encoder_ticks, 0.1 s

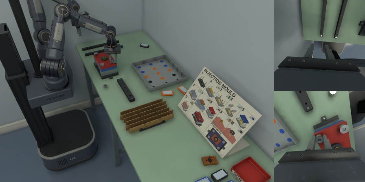R joints -62 67 -75 98 49 64 87, 469 -93 115, 0 0 -100, -95 32 0, 25. L joints 17 4 2 120 -25 53 -1, 332 328 156, 0 0 -100, 1 -100 0, 37. Torso joints 503. Base. Camera 67 -1402 1058, 30 68 -67, 91 -41 0
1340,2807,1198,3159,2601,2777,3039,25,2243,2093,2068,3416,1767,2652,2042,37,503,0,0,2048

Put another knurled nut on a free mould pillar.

1341,2809,1199,3159,2602,2775,3039,37,2243,2093,2068,3416,1768,2652,2042,37,503,0,0,2048
